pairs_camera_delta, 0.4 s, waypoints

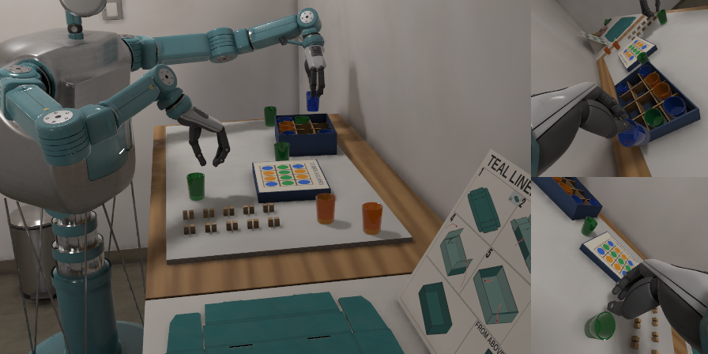R -134 -40 1617, 3 94 34, 99 -7 8, 14, tips 15 32 124, 21 62 125, 4 61 125. L 147 -254 2042, 3 94 35, -22 -33 92, 0, tips 16 -40 124, 22 -51 125, 4 -52 125. Base. Camera 613, -3 -94 -34

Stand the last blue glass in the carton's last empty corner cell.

R: position x=+0 y=+0 z=+0 rotation rx=-0.1 ry=+0.0 rz=+0.1 grip=-1 thumb thumb_x=-1 thumb_y=+1 thumb_z=+0 index index_x=+0 index_y=+0 index_z=+0 middle middle_x=+0 middle_y=-1 middle_z=+0 | L: position x=+0 y=+0 z=+0 rotation rx=+0.0 ry=+0.0 rz=-0.1 thumb thumb_x=+2 thumb_y=-12 thumb_z=-5 index index_x=-2 index_y=+7 index_z=-3 middle middle_x=+1 middle_y=+3 middle_z=-2 | base forward=-3 left=+7 turn_left=-3.2
